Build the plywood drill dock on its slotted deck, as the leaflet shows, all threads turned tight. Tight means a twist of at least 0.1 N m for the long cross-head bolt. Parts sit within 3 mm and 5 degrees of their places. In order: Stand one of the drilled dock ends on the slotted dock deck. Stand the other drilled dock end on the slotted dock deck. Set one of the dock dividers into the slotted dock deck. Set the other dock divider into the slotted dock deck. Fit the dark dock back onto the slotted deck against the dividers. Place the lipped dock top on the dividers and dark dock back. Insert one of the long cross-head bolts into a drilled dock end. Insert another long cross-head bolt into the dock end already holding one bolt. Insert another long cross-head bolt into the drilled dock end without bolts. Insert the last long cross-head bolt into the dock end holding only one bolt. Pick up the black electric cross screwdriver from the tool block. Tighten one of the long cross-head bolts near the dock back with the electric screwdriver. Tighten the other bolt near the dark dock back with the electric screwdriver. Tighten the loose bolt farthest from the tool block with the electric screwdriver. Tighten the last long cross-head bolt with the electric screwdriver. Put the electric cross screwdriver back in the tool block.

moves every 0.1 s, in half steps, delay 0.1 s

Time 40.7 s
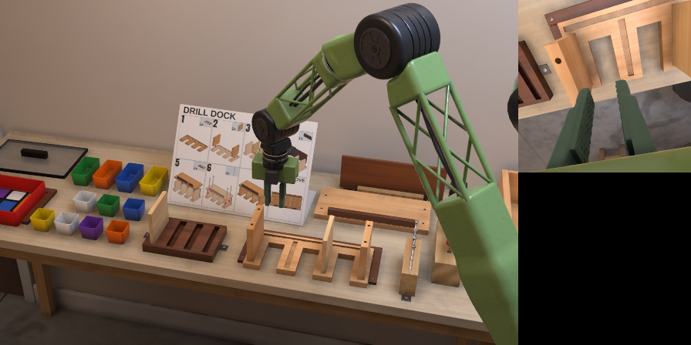C531 R505763640501600500597499475026e561623574

R394504527
R392504527
R394506529
R394506529
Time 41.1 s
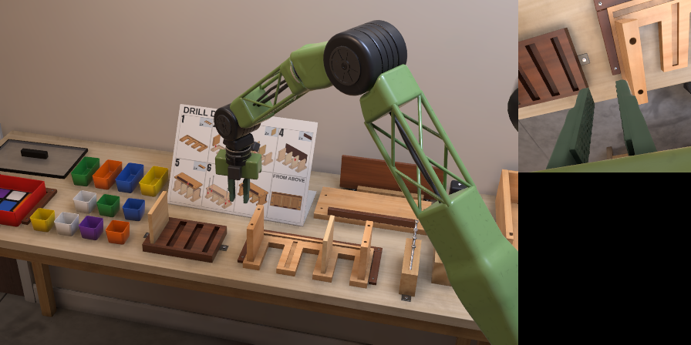C531 R482764646501600500597499475026e548634578

R394504527
R392504527
R394504529
R394504529
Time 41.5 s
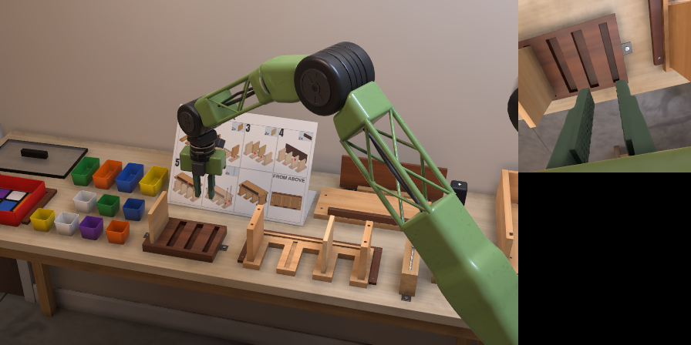C531 R462764651501600500597499475026e538644581

R394504527
R401506527
R414506523
R433504517
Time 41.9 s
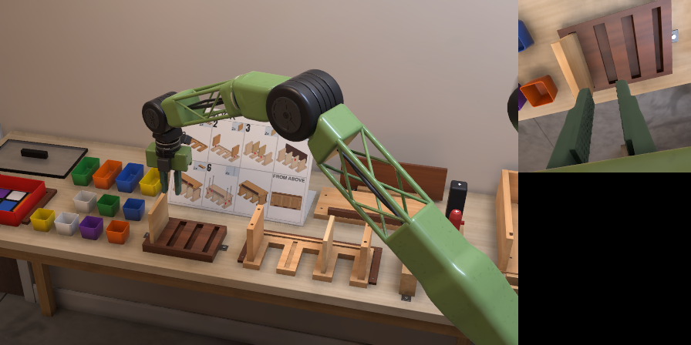C531 R440765657501600500597499475026e524661585

R455502511
R474500507
hold
hold
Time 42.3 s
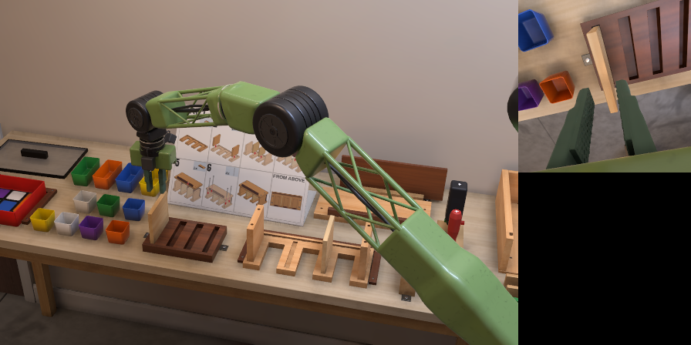C531 R432765659501600500597499475026e517671588

R500500500
hold
hold
R500508500
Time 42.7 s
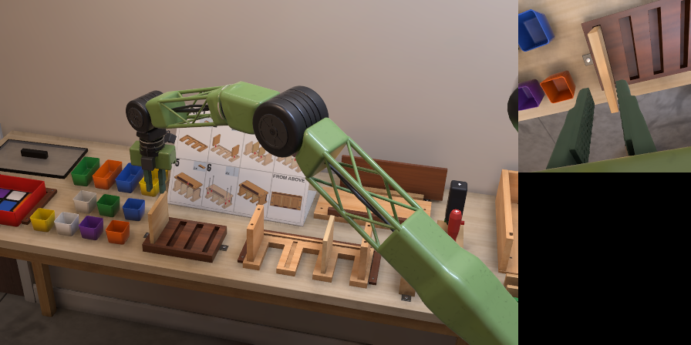C531 R432765659500600500597500475026e517671588

R500520500
R500540500
R500554498
R500562498
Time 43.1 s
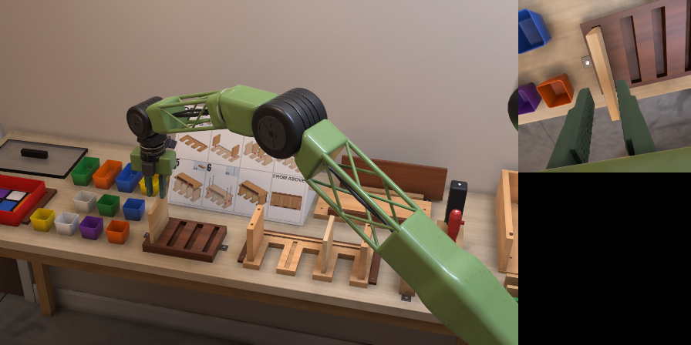C531 R432773659500600500597500475026e516674588

R500558500
R500542500
R502526500
R500512500
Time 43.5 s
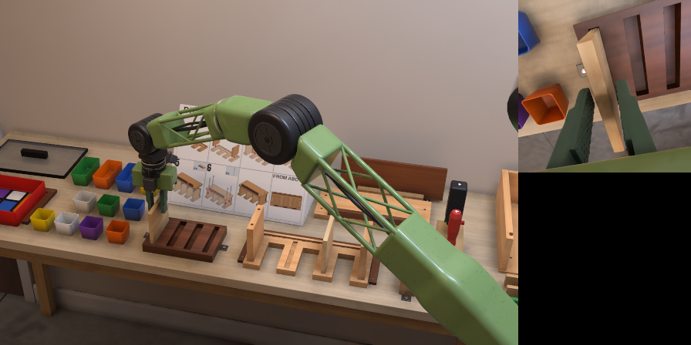C531 R432782659500600500597500475026e514677590

hold
hold
R500498500500500502474
hold
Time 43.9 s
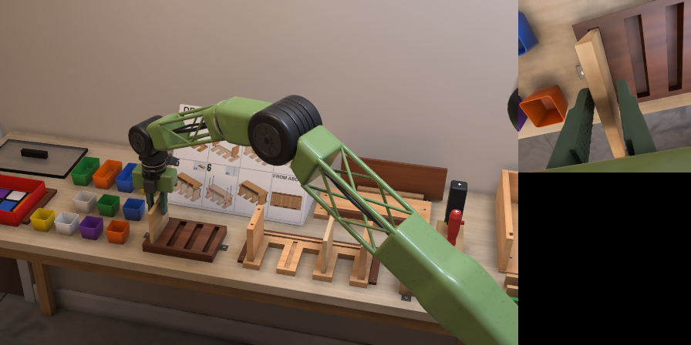C531 R432783659500600500597500475025e514678590

R502500500500500500500
hold
hold
hold
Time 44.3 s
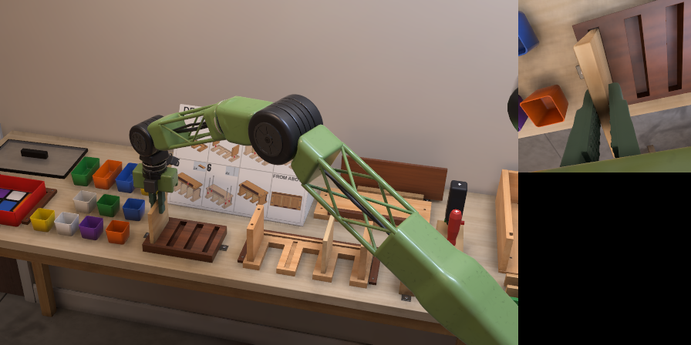C531 R432783659500600500597500475011e515677590

hold
hold
R500490500
R500478500
R500454500
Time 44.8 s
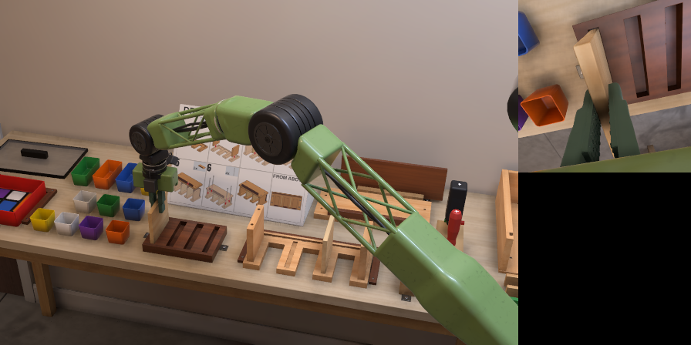C531 R432782659500600500597500475011e515677590

R500436500
R505418497
R513414495
R537428491498500498500
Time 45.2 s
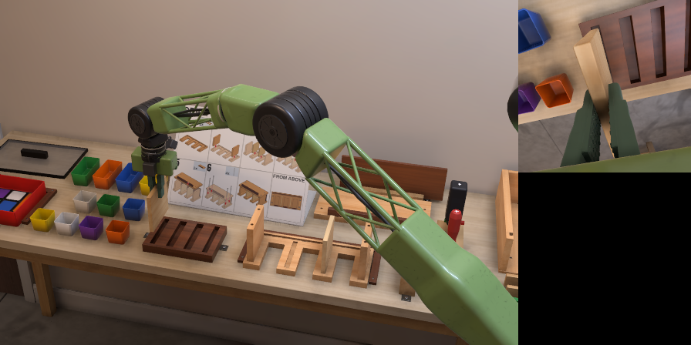C531 R433767659500600500597500475011e517672588

R560448486
R582468478497500495500
R599476473497500495500
R606482473497500495500
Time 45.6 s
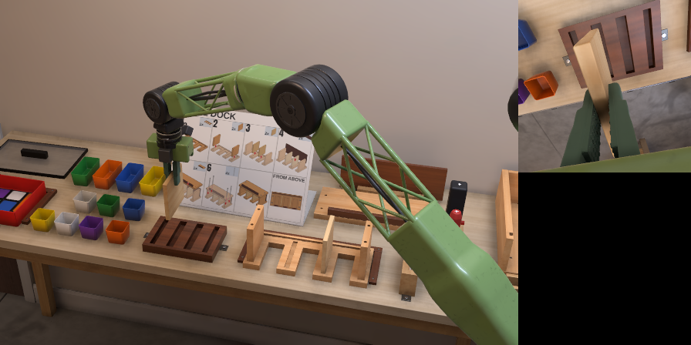C531 R449757654502600499597498475011e529653583

R608480473497500493500
R606480473497500493500
R608482473495500493500
R608480471
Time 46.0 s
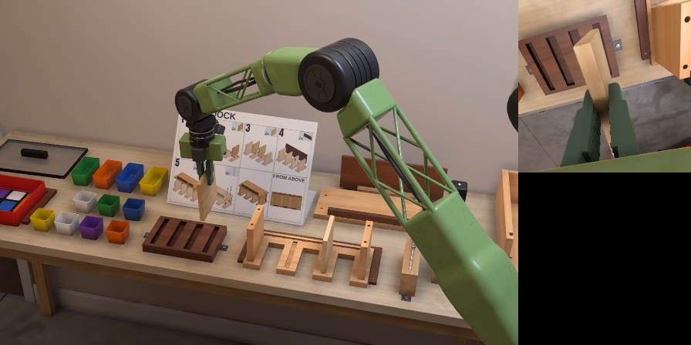C531 R470753649505600497597494475011e539641579

R606482473497500495500
R606480473497500493500
R606482473497500493500
R608488471497500493500
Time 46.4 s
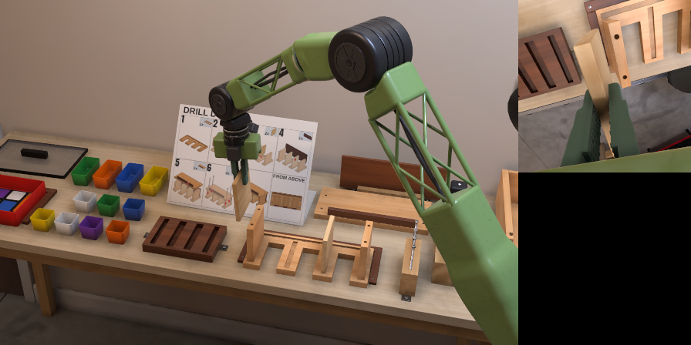C531 R495749642509599495596490475011e556625573

R606498473495500495500
R593520476495500495500
R577544481497500495500
R554572487499500496500
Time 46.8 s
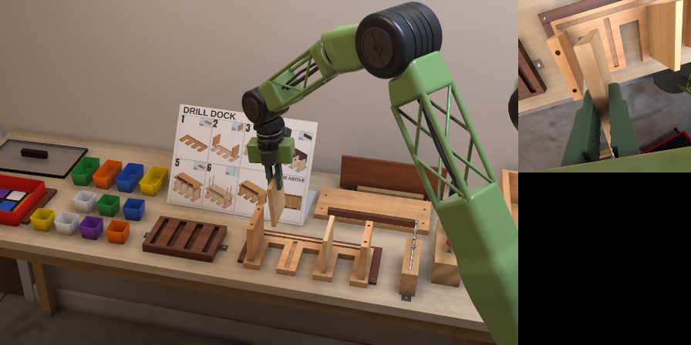C531 R514751637512599493596487475011e565620571

R534588493
R517586495
R506572499
R500550500
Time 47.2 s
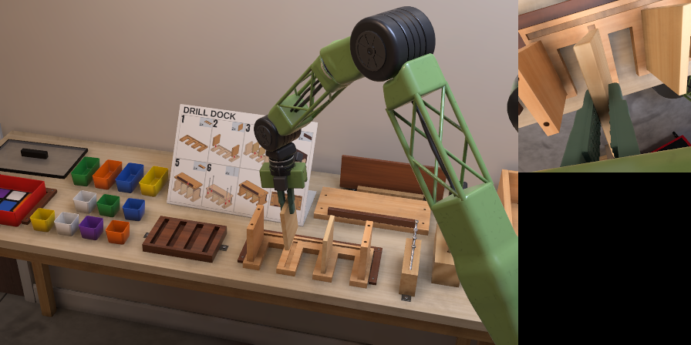C531 R521769636513599492596485475011e564624576

R498532502
R500512498
hold
hold
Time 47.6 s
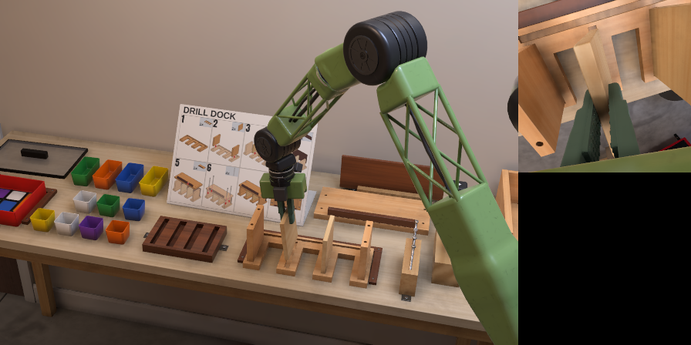C531 R521775636513599492596485475011e561627580

hold
R500506500
R500512500
R500516502
R500518500
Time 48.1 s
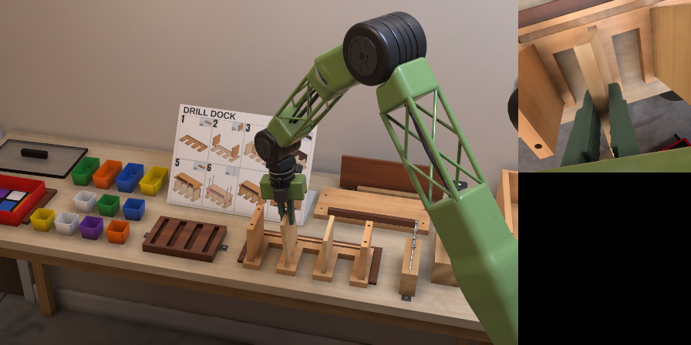C531 R521776636513599492596485475011e560628580

R500514500
R500510500
R500506502
R500506502
